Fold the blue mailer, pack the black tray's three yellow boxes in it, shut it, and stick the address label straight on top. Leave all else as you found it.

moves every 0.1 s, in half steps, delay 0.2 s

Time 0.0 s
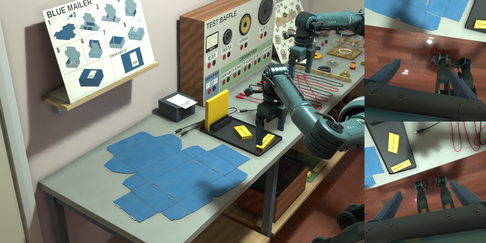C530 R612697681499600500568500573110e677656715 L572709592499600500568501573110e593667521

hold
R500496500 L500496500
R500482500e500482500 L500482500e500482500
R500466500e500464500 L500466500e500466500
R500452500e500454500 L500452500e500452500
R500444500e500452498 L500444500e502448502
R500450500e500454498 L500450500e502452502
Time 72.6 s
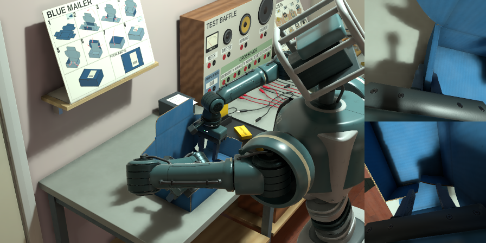C530 R523746621493600504421492560049e591672651 L490760577459585532561500579009e477682502

L494518500
L494508500e500500502
L494500500
L494498500
hold
hold
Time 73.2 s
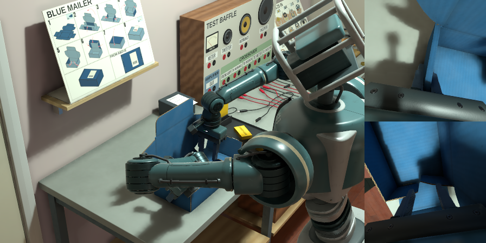C530 R523746621494600503421493560049e592672651 L490760577458585532561500579009e477682503

hold
hold
L494498500
hold
L494498500502500504510
L494498500502500504507
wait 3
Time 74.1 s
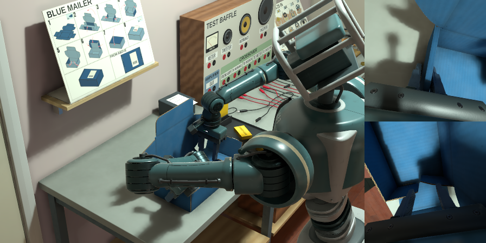C530 R523746621493600503421493560049e591672651 L490759577458585533561500579016e477681502

hold
L496506500500500502494
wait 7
L496512500
L496520500
L496528500
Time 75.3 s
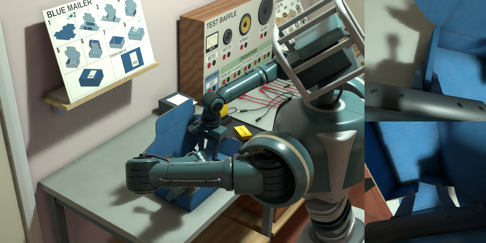C530 R523746621493600503421493560049e591672651 L490759577457584533561500579010e477681502

L496534498
L496538498500500502500
L496542498
L494544498
hold
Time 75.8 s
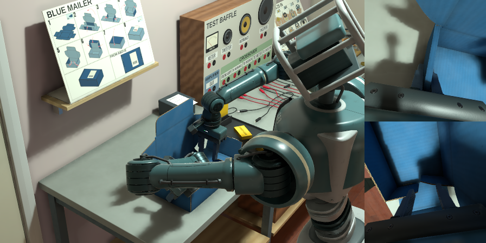C530 R523746621493600504421492560049e591672651 L490760577459585533561499579011e477682502

hold
L494530498
R508530499497500492504 L494520500
R508528501500500494500 L494510500
R506528502502502496500 L492500501503500508497e500496504
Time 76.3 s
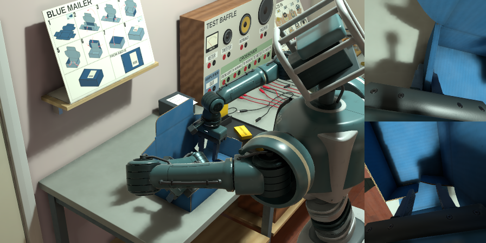C530 R523746621493600503421493560049e591672651 L490760577460586532561499579010e477682502

R506528502502502498500 L494500500
R504528504
hold
R506528502500500496500
hold
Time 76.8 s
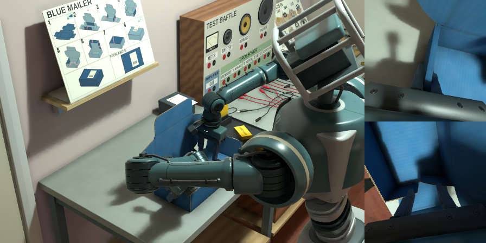C530 R523746621492600505421491561050e592672651 L490760577459586532561499579009e477681503

hold
L494508500
L494516500
L494524500
L494532500
L494540498
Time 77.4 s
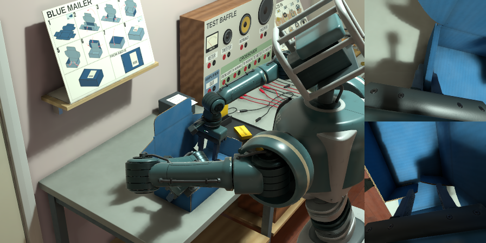C530 R523746622492600505421490560051e592672651 L490760577459586532561499579009e477681502

L494546498
L494546498
R506528502
hold
hold
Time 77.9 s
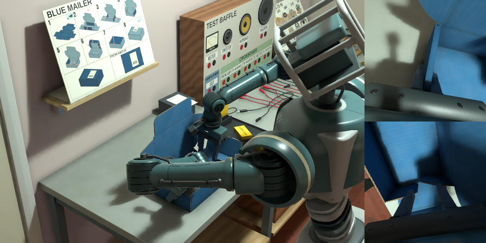C530 R523746622491599505421490560051e591672651 L490760577458585532561500579009e477682503

L496504502500500500500
hold
L494504506502500502500
hold
L498502502500500500500
hold
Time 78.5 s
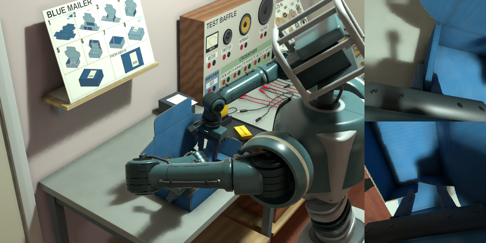C530 R523746622491600505421490560050e592672651 L490760577460586531561500580009e477682502

hold
hold
L498506502500500502504
L494524500502500506500
L492540501505500508500
L492546499502500506500
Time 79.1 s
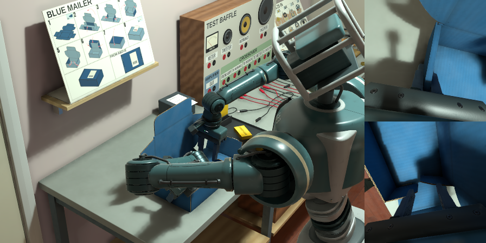C530 R523746622492600505421490560050e592672651 L490760577460586531561499579013e477682502

L494546496
L492546497500500506497
L492544497
hold
hold
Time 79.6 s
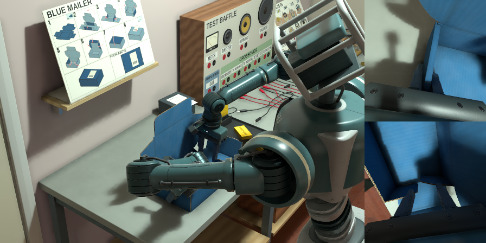C530 R523746622491599505421490560050e592672651 L490760577460586532561499579011e477683502

hold
hold
R502528496 L492538499
R499524490 L492532499
R499512490 L492526499
R506496494498502494460 L492522499
